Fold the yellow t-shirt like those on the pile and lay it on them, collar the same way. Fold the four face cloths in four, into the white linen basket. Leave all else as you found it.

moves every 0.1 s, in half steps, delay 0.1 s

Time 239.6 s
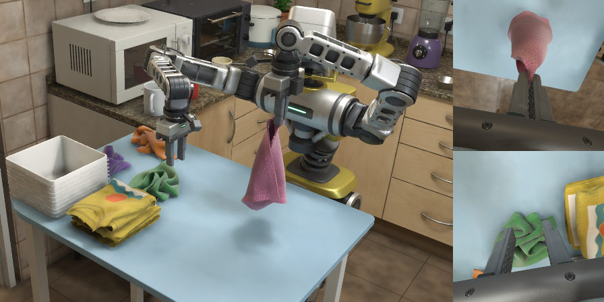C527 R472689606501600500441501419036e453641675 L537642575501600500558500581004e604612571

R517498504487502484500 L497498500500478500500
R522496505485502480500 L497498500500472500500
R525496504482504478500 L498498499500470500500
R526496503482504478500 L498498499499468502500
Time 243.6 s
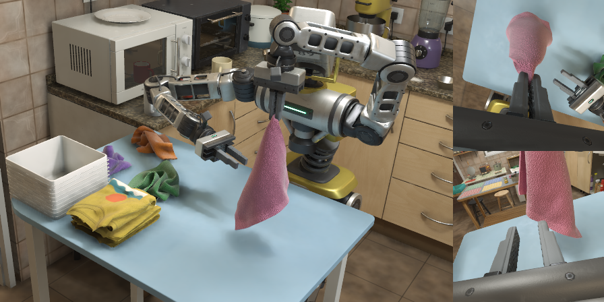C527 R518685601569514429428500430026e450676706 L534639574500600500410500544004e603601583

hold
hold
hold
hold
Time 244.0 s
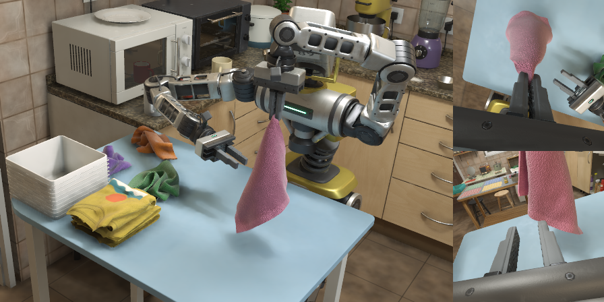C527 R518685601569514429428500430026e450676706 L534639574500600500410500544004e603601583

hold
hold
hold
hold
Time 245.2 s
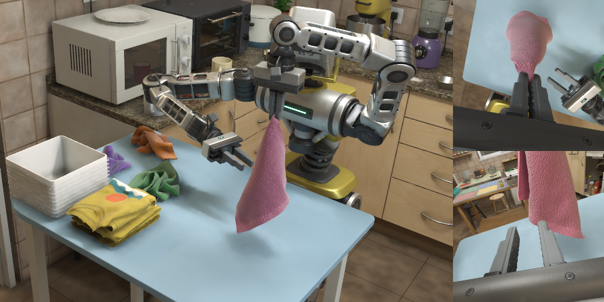C527 R523685598565513425424500435026e449673701 L534639574500600500410500544004e603601583

R542498477497516498500
R540500476498516499500
R538502474498516499500
R540502476498516499500
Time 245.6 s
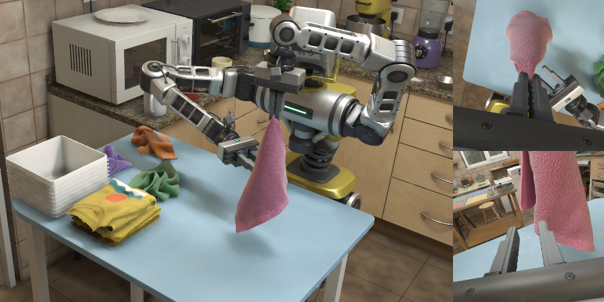C527 R532684593557510418418500443026e448657685 L534639574500600500410500544004e603601583

R539502477498516499497
R531500481498512499500
R521500486498508499500
hold
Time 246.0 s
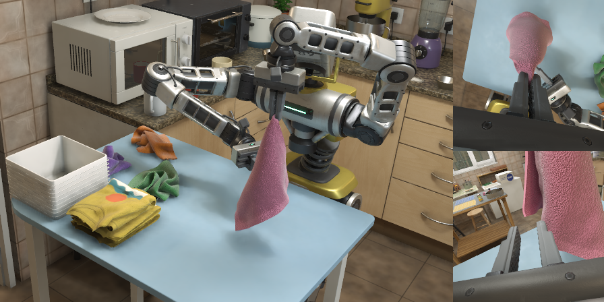C527 R539685588548509413413500451023e453652668 L534639574500600500410500544004e603601583

R504500498500502500500
hold
hold
hold
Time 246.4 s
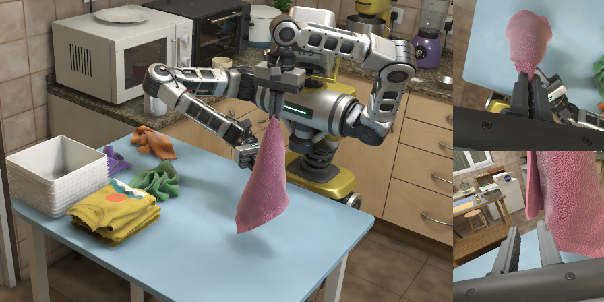C527 R540685588547508412412500453023e454652665 L534639574500600500410500544004e603601583

hold
hold
hold
hold
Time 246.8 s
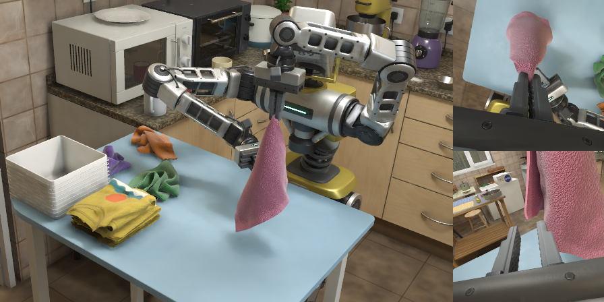C527 R540685588547508412412500453023e454652665 L534639574500600500410500544004e603601583

hold
hold
R504498495
R510496490
R515494484
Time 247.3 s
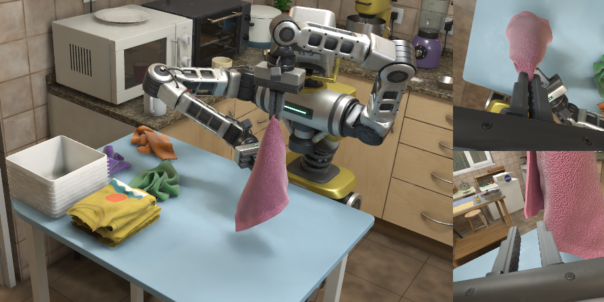C527 R540685588547508412412500453023e454652665 L534639574500600500410500544004e603601583

R516492480
R516494477
R516496477
R516496477
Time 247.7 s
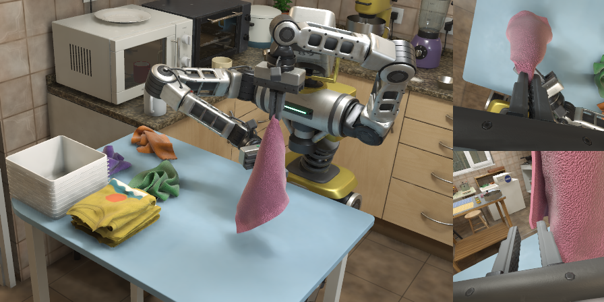C527 R544683584547508412412500453023e457651660 L534639574500600500410500544004e603601583

R516496477
R513498474500504500500e521490471
R512502476500506500500
R510502475500508500500
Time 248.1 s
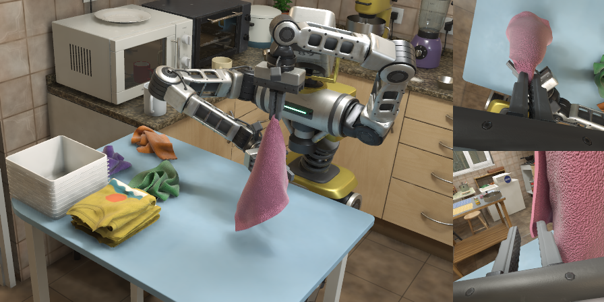C527 R547683578546508412411500454023e461650654 L534639574500600500410500544004e603601583

R508502473500508500500
R507502478500506500500
R504500485500504500500
R501500493
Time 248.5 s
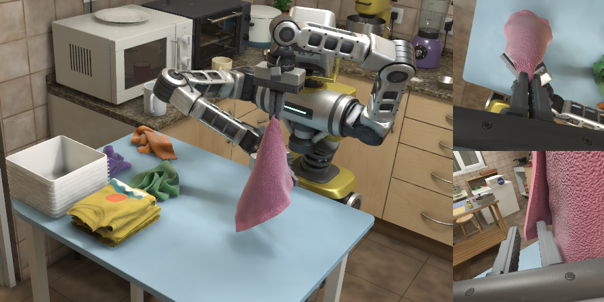C527 R549683574542508410409500458023e465649648 L534639574500600500410500544004e603601583

hold
hold
hold
hold
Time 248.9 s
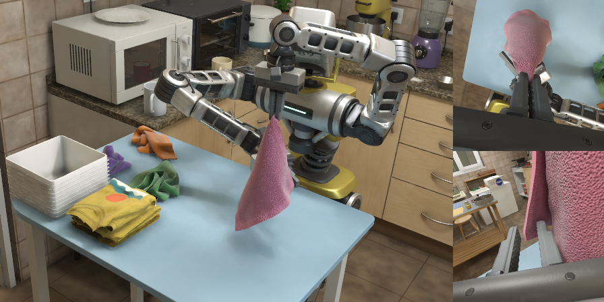C527 R549683572541508409409500459023e465650648 L534639574500600500410500544004e603601583

hold
hold
hold
hold
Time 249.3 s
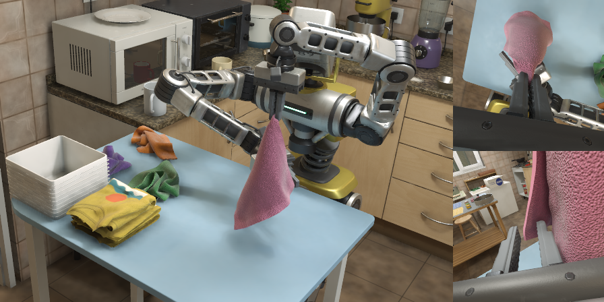C527 R549683572541508409409500459023e465650648 L534639574500600500410500544004e603601583

hold
hold
R500500500500500500489
hold
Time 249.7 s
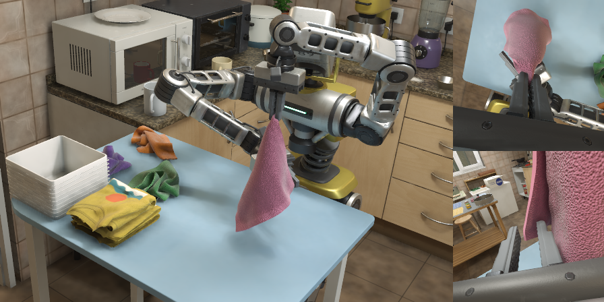C527 R549683572541508409409500459023e465650648 L534639574500600500410500544004e603601583

hold
hold
R500500500500500500494
R500500500500500500494
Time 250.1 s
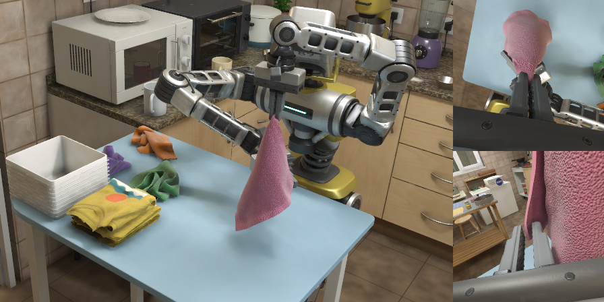C527 R549683572541508409409500459012e465650648 L534639574500600500410500544004e603601583

hold
hold
hold
hold
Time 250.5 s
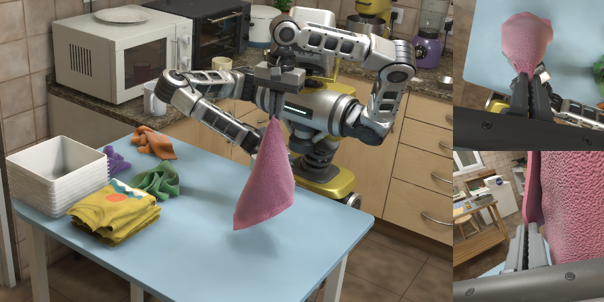C527 R549683572541508409409500459003e465650648 L534639574500600500410500544004e603601583

hold
hold
hold
hold
